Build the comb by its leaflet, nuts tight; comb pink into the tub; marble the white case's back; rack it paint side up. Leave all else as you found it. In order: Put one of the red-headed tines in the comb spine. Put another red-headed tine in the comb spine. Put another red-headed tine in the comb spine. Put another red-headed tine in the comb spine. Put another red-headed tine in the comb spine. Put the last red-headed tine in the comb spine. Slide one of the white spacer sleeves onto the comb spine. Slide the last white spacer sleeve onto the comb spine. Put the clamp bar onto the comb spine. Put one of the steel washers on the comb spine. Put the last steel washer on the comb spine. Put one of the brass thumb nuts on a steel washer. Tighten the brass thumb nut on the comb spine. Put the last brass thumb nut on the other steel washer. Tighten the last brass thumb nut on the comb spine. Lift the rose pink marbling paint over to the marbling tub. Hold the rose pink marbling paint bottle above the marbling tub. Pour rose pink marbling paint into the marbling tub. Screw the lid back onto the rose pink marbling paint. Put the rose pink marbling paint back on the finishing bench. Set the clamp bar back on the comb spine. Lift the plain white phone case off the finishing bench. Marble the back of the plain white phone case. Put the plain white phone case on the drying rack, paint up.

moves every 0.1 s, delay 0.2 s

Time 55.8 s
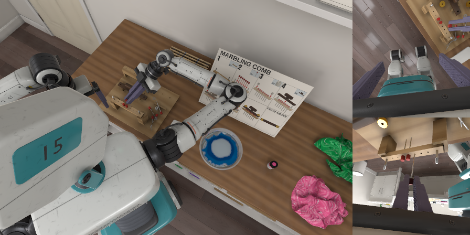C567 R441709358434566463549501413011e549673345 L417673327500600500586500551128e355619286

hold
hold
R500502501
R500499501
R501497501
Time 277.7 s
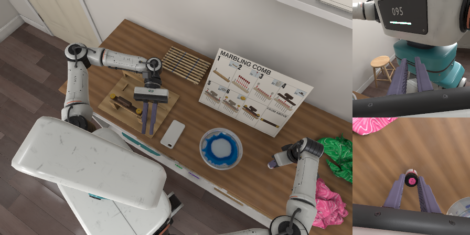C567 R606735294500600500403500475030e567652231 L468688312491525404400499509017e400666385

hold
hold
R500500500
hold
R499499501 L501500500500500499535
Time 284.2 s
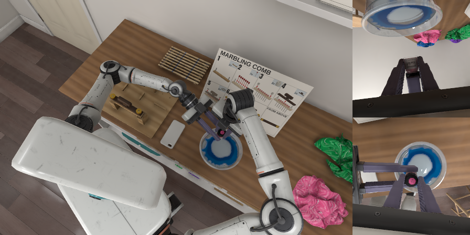C567 R541698317500600499575499434030e557635245 L544705316568533435569499572030e426689383

R501500501500448500500
R501499502501448499500
R500500502501449499500
R500500501501449499500
R500500501501448499500
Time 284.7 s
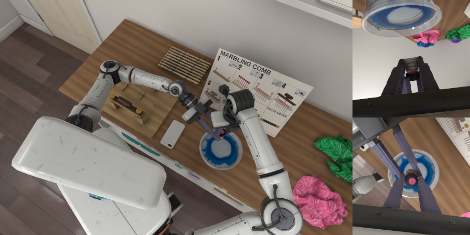C567 R541698317500600499593500536030e559640245 L543705316568533435569499572030e426688383

R500500501501448500500
R500500502501448500500
R500500502501448500500e501504501
R500500502501449499500
R500499501501449499500
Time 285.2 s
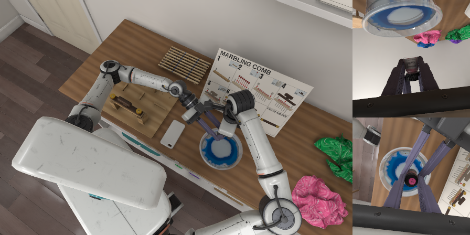C567 R541698317500600500531500595030e561644246 L543705316568533435570499572030e426688383

R500500501501450500500
R500500501501460500500
R500500501501473500512
R500500501501486500500
hold
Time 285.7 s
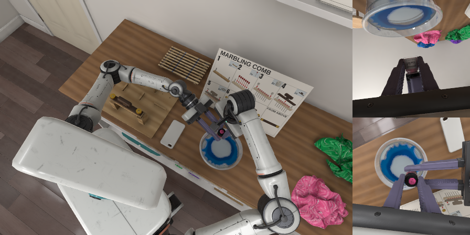C567 R542698317500600500448500586030e561647247 L543705315568534435570499572030e426688383

hold
R499500500500500500500
hold
R500500500
hold
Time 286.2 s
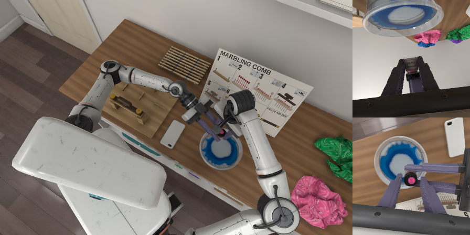C567 R541698318500600501442499581042e562648247 L543705315568533434570500572030e426688383

hold
R500500500500510500500
R500500500500522500500
R500500500500535500500
R500500500500546500500e498491498
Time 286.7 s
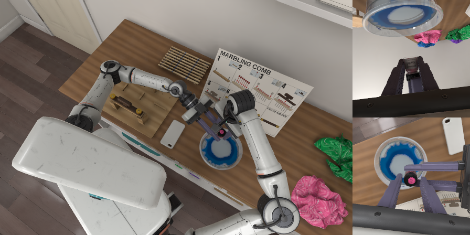C567 R541698317500600501451499587042e562648247 L543705315568533434570500572030e426688383

R500500500500550500500
R500500500501551500500
R500500500501552500500
R500500500500552500500
R500500500500552500500
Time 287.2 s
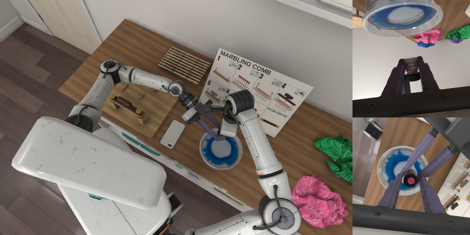C567 R541698318501600501536499593042e561644246 L543705315568533434570499572030e426688383

R500500500501551500500e498491496
R500500500501551500500
R500499500500552500500
R500500500500552501500
R500500500501552500500
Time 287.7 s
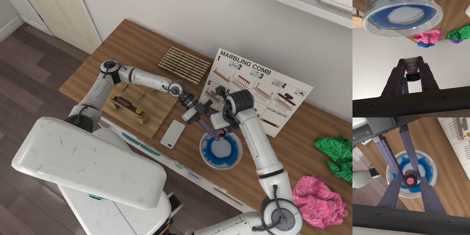C567 R541698317501600500598499521042e559640245 L543705315568533434570499572030e426688383

R500500499501551500500e496489497
R500500500500551500500
R500500500500552500500
R500500500500552500500
R499500500500551500500
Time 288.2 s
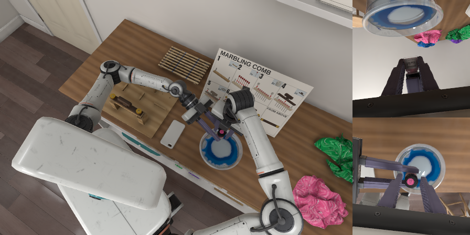C567 R542698317501600499571499430042e557635245 L543705315568533434570500572030e426688383

R500500500501551500500
R500500500501551500500e494487497
R500499500500549500500
R500499500500540500500
R500500500500528500500
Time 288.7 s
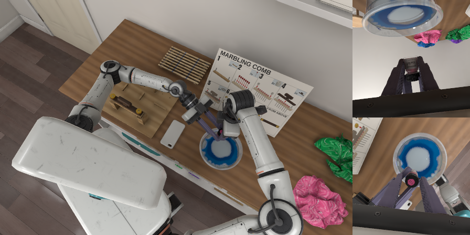C567 R542698317500600500482500402042e555630244 L543705315568533434570499572030e426688383

R500500499500514500500
R500500500
hold
R500500500500500500492
hold
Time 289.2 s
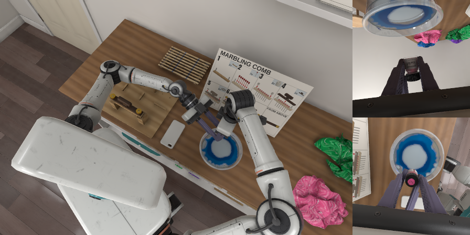C567 R541698317500600500449500414042e553627243 L543705315568533434570499572030e426688383

R500500500
hold
R500500500500500500492
hold
R501500501500500500492
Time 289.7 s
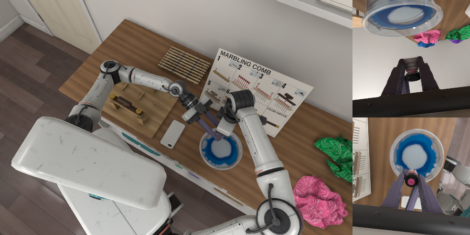C567 R541698317500600500449500414031e553627243 L543705316568533434570500572030e426688383

hold
hold
R500500500
hold
R500500500500498500500
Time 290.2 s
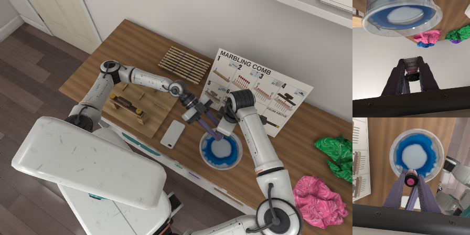C567 R541698317500600499449499414031e553627244 L544705316568533435569500572030e426688383

R500500501500490500500
R501500501500479500500
R501500500500466500500
R501500500500455500500
R500500500500450500500
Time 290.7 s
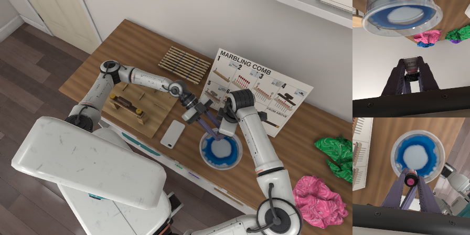C567 R541698317500600499470499405031e554628244 L544705316568533435569500572030e426688383

R500500501500449500500
R500500501500448500500
R501500501500448500500e503507501
R501500500500449499500
R501500500500449499500 L499500499500501500500
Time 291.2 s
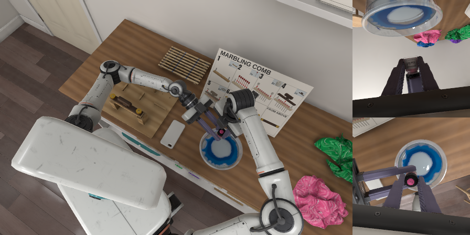C567 R541698317500600499559499420031e557634244 L543705316568533435569500572030e426688383

R500500501500448500500
R501500501500448499500
R501500501501449499500
R501499501501449499500
R501500501500448499500
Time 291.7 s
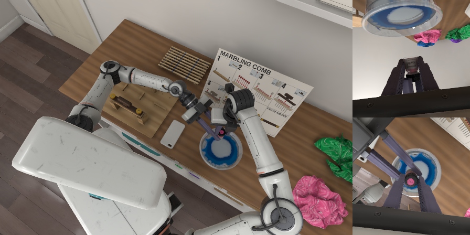C567 R541698317500600499600500504031e559639245 L543705316568532434570499572030e426689382

R501500501500448499500e502505500
R501500501501449499500
R501499501501449499500
R501499501501449499500
R500500501501449499500
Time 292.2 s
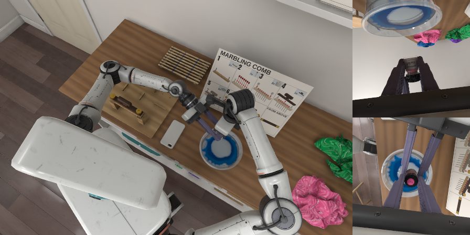C567 R541697317500600500553500585031e560643246 L543705316568533434570499572030e426689383

R500499501501449500500
R500498501501451500500
R501494501500463499500
R500488501500476499500e497492501 L500500499
R499476500500488500500e493479499
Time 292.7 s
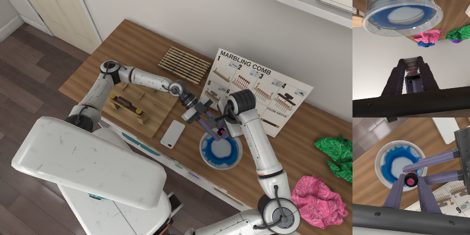C567 R542696317500600501460499592031e561647247 L543705315568533434570500572030e426689382

R500467499500496500500e489469497
R500469500e488471498
R499477500e491481500
R500488500
hold
